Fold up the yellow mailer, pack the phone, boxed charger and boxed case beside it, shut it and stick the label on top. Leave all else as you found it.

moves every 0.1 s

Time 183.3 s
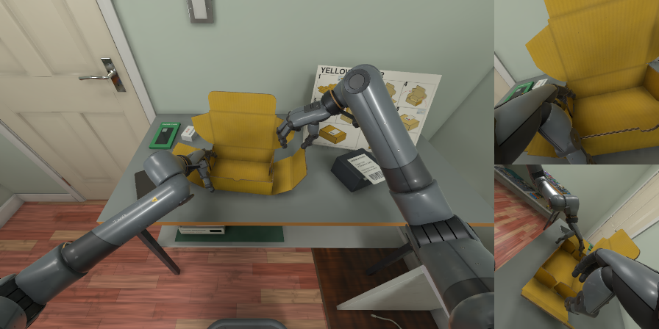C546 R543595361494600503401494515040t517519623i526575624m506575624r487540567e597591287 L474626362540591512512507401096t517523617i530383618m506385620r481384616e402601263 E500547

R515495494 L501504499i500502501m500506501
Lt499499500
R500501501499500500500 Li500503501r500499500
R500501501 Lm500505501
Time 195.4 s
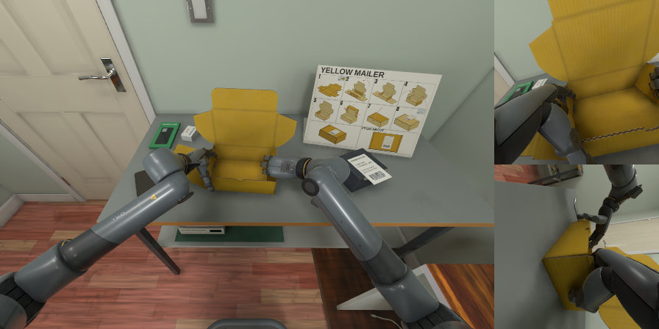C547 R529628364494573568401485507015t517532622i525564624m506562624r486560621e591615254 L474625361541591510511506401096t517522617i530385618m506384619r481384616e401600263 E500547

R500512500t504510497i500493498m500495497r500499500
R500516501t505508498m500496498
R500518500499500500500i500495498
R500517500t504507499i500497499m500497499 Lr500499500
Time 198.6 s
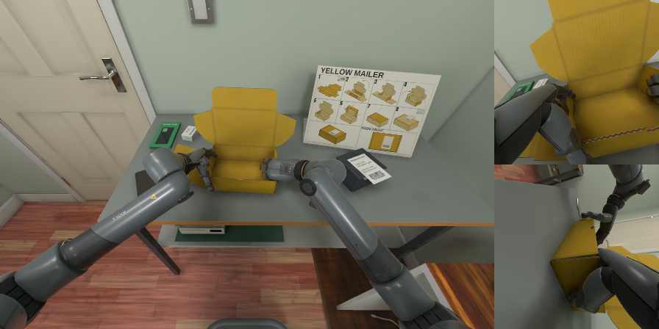C546 R530632365494575565401486506014t515530623i525560624m506561624r486560621e592615256 L474625362540591510512506401096t517522617i530385618m506384619r481384616e402600264 E500547

R507497514502493500500t505529488i499487495m500493497r500496499 Lm500505502
R502493506t505529488i499488495m500494497r500496499
R498492500t504528488i499492497m500495498
Rt504528488m500496499r500496499 Li500497499
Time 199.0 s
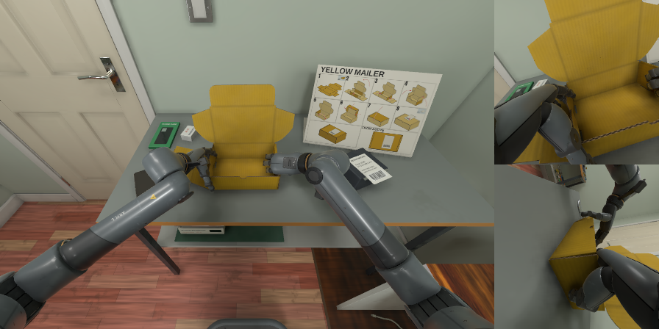C547 R531630368492576565401487502005t516534622i524554621m506556622r486558620e594612260 L474625361540591510512506401096t517522617i530384618m506384620r481384616e401600263 E500547

R499499499t504529488
R499501500m500496499r500495498 Li500498500
Li500499500
hold
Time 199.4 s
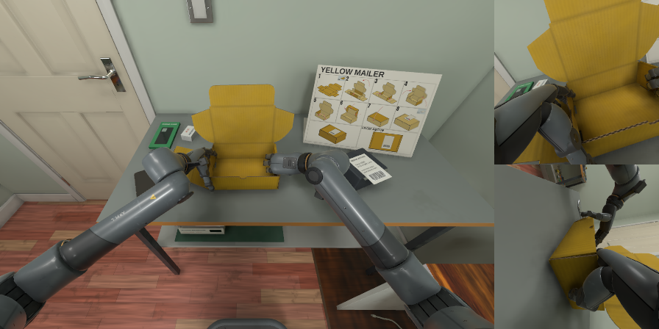C547 R531630368491575565401487502005t516534623i524554622m506556622r486558621e594612260 L474625361541591510512506401096t517522617i530382618m506385620r481384616e401600263 E500547

Li500501500m500504501
R499500499
Rt503526489i500495498 Lt499499500i500501500
R499502499t502521492i500498500m500498499r500496499
R499504500t501517494i500500501m500499499r500497499 Li500501500m500503501
R498506500t501515496i500501501m500499500
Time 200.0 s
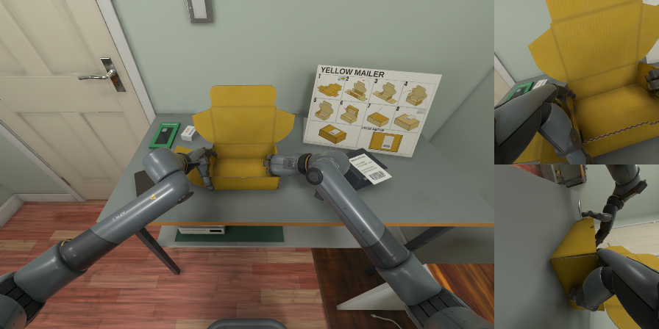C547 R531631368491575565401487501005t516534623i524555623m506557623r486558621e594612259 L474625361540591510512506401096t517521617i530385618m506384620r481384616e401600263 E500547

R498506500t500513496i500501500m500499500
R498507499501498501500t500512496i500502500 Lr500501500
R499510499t500511496i500500499m500501500r500498499
R499511499t500510497
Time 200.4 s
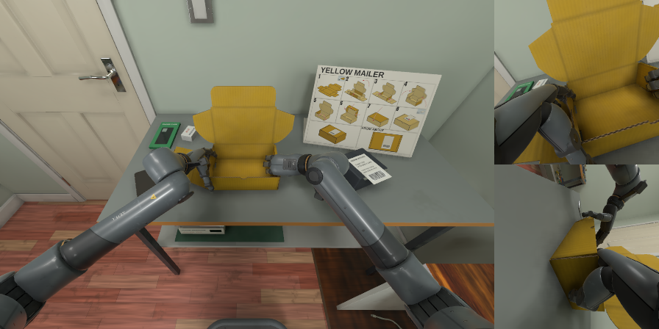C546 R531632368490575565401486501007t515533623i524556623m506557623r486558621e594612260 L474625361540591510512506401096t516521617i530385618m506384619r481384616e401600263 E500547

R499513499 Lt500501500
R499514499t503510497r500499500 Lm500503501
R499514500i500501501 Lr500499500
R499514500t503509498 Lt501500500
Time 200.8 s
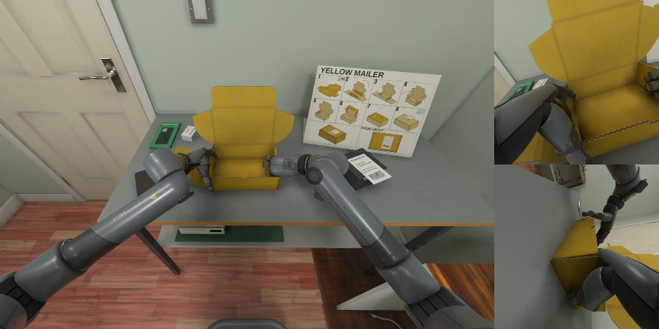C546 R531632368490576564401486501007t515533623i524556622m506558623r486558621e594612261 L474625362540591510512506401096t516522617i530385618m506384619r481384616e401600264 E500547

hold
hold
hold
R500511503503497501500t503507498i500501500m500502501r500501500 L500499502498501507500t500495503i500504503m500506504r501506503
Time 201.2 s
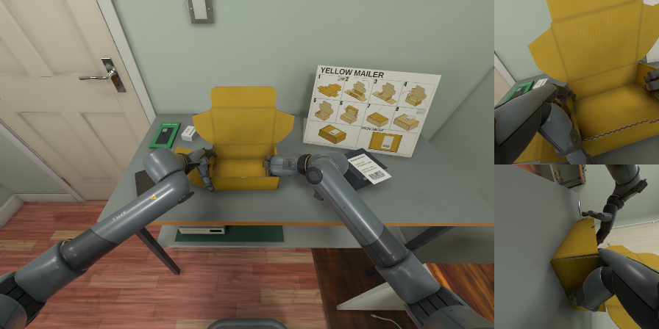C546 R531632368490576564401486501008t515532623i524556623m506558623r486558621e594612261 L474625362540591510512506401096t517522617i530385618m506384619r481384616e402600264 E500547

R501507507503495501500t503500500i501508501m500507502r500505500 L499495501497501514500m500505503
R502503510502494501500t502491501i501514502m500513502r499511500 L498487498496500512500t500496502i500504503m500505503r501506503
R502500511501494500500t501488501i501515502m500513501r499509500 L498481494496500506500t500504498i499506503m500506503r500505503
R501498509496496499500t500489500m500509500r499510500 L495474489499500500500t499499500m500502500
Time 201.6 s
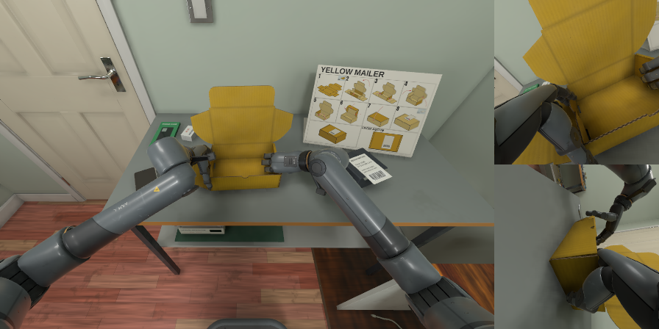C547 R531631370485576563401486494026t517526624i525569625m506569625r486567621e595609264 L473620359525597505511502401096t517519619i529390622m506390623r482390620e401596269 E500547

R499496505490498497500t500494500i500504500r499507500 L492470485501501496500t500494502i499507503m500505502
R497496502487500495500t500498500 L488469486503504495500t500501499i500501501m500501501
R496498501485501495500r500502500 L486473490504508496500t500498501m500501501
R496499501484502495500 L488482497504513498500t500495502i500501500m500501500e482483487
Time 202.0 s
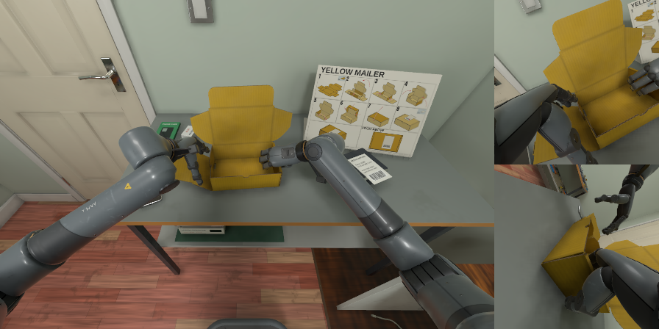C547 R531631372490587548401491496036t517520624i526572625m506573625r485573621e594605274 L469607353531595507505506400096t517519619i529395624m506393625r482393621e395592264 E500547

R496500501484502494500 L492490503504517501500t500484505i500507502m500505501
R497500501484502494500 L494494506503518503500t500499500i500498499m500499500
R498500501484502494500 L494494507503518503500t500500501i500496499m500499500
R496500501484502495500 L493495506503518503500t500505499i501492497m500497499
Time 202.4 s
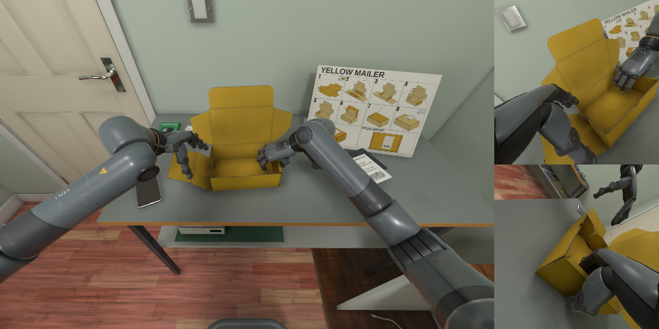C547 R530631371499597525400499500036t517520624i526572625m506573625r485573621e590599284 L466603355530595504478511403096t517512621i528399625m506394625r482393621e390585263 E500547

R496500501484502495500 L493495505503518503500
R496503500485502495500 L494495505503518503500
R497507500488501495500 L494494506503517503500
R498510500493501497500t500501500 L494494505503517504500i500499500
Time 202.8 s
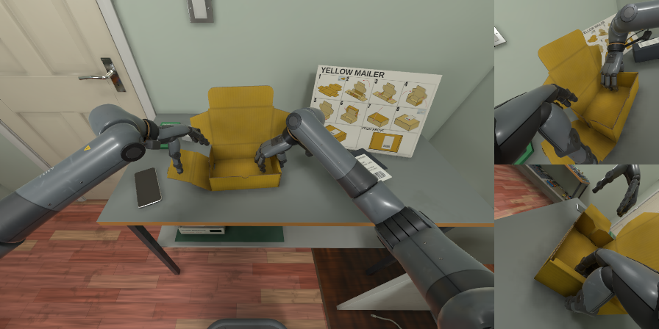C547 R528633371507600503400507502036t517520624i526572625m506573625r485573621e584594292 L463601357526597501452514413096t517513621i529394623m506393624r482393621e388579265 E500547

R500512500 L495495505503518504500
R502512500500500500500i500502500 L495495505502518503500
L495495507502518503500
Ri500503501 L495496508503518504500
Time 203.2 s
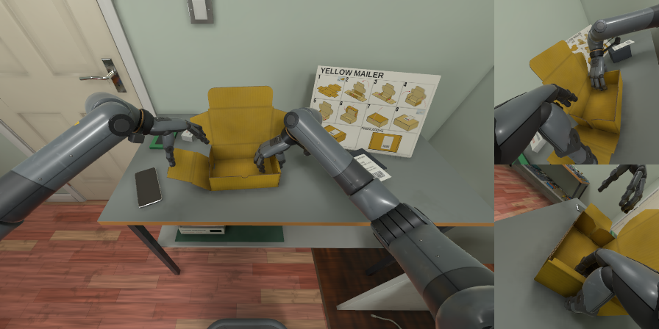C546 R528633371506600501400506503037t516519624i526571624m506573624r485573621e583593294 L460599360521598499430514430096t517513621i529394623m506393624r482393621e389576271 E500547

Rt501503499 L494496507503518504500
R502511500i500504501 L494495506502518503500
L495495507502518503500
Rt501504499i500505501 L495496508503518504500
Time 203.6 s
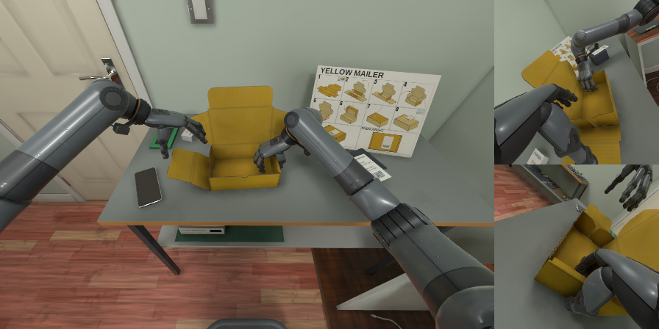C546 R528633371506600501400506503036t517519623i526571624m506573624r485573621e583593294 L458596362516599498413513453096t517513621i529394623m506393624r482393621e392574277 E500547

Rt501504500 L495496507503518504500
Ri500505502 L494496507503518504500
Rt500504500i500502501r500495500 L494496507502518503500
Rt500507499i500499500m500498500 L494495507502518503500
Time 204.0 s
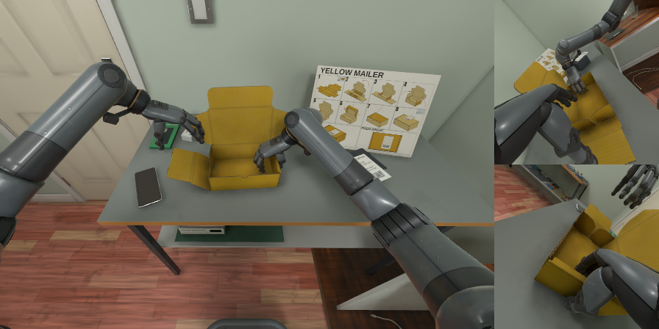C546 R528633371506600501400506503036t517520624i526571624m506573625r485573621e583593294 L455594364510600499403510480096t517513621i529394623m506393624r482393621e396572284 E500547

Rt501508499i500498500 L495495507503517503500
Rt501506499i500499500r500498500 L497498505502510503500
Rm500499500
Rt501505500i500500501
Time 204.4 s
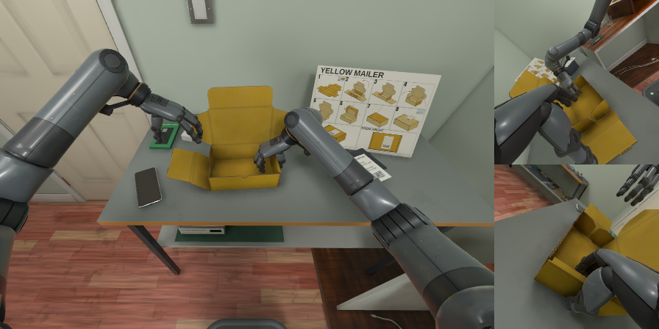C546 R528633371506600501400506503035t517520623i526571624m506572624r486568621e583593294 L453592366506600501400506496096t517513621i529394623m506393624r482393621e399570289 E500547

Rt500504500
hold
Rt500503499i500501500m500501500
hold
Rt501502500i500502501
Rt501503500i500501501
Rt501507499i500499501m500499500
Rt501508499
Rr500499500
Rt500506499
Rt500505500i500500501
Rt500504500m500501501
Rt501503500i500501501
Rm500501500
Rt500502500
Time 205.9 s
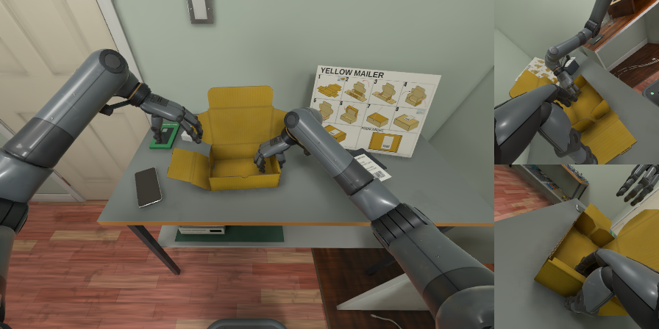C546 R528633371506600501400506503036t517519624i526571624m506571624r486567621e583593294 L453592366506600501400506496096t517513621i529394623m506393624r482393621e399570289 E500547

L494505501t500487502i500504501m500505500r500505500
Ri500502501 L482512499499499500500t500482502i499509501m500510500r501511500
L469520498499498499500t500482501i499509501m500512500r501512500
L461524497500498499500t500486500i499509500m500513500r501511500
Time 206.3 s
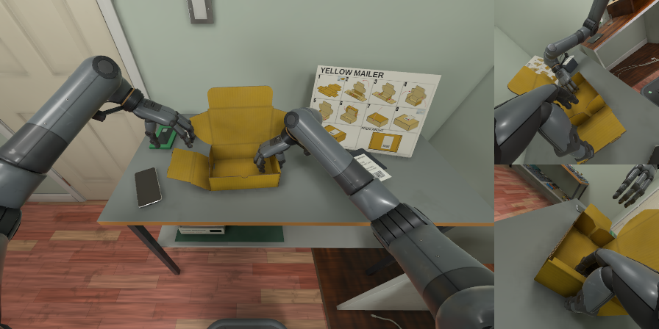C546 R528633371506600501400506503036t516519624i526571624m506572624r486567621e583593294 L446597365507600500400507494079t517498623i528402624m506402624r483402621e396572285 E500547

Rt500502500 L457526496500497500500t500487500i499511500m500513500r501512500
L456527496499497500500t500493500i499513500m500512500r501512500
L463529497499498500500t500495500i499513500m500512500r501512500
L474534498t500495500i500502500m500500501r500505500
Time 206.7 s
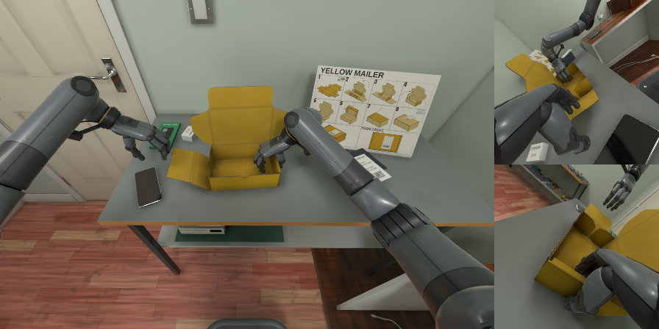C546 R528633371506600501400506503036t516518624i526570624m506572624r486567621e583593294 L428608362508600501401508490054t517487623i527416624m506417624r484417621e392574278 E500547

L490533500500499500500t501485499i500505500m500501500r500503500
L505528501500499498500t500499500i500504500m500503500r500502500
L516516502500500496500t500495500i499507500
L523501503500500494500t499507501i500502500r500502500
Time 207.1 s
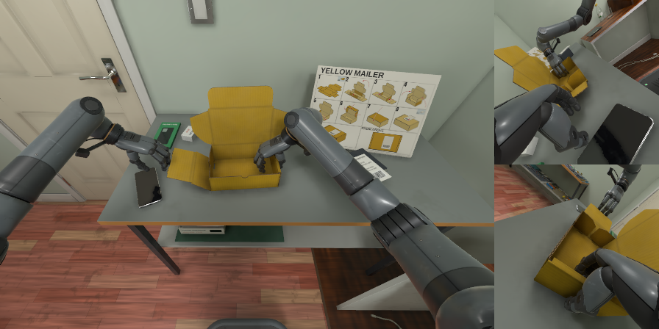C546 R528633371506600501400506503037t516518624i526570624m506572624r486567621e583593294 L428620362511599501401511490042t517480623i526421624m506421624r484420621e393579276 E500547

L525489503500500493500e502501502
L526486503500500493500e501500502
L526487503501500494500
L526488504501500494500
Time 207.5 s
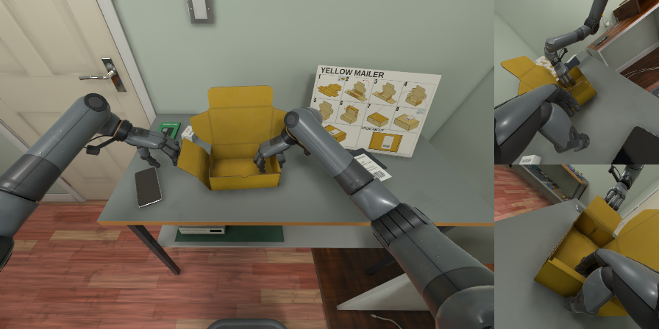C546 R528633371506600501400506503037t516518624i526570624m506572624r486567621e583593294 L439613363521598502403521490046t517484624i526422625m506422624r485421621e394580277 E500547

L526490503500500494500
L528493503500500494500
L529495504500500494500
L529496504501500494500
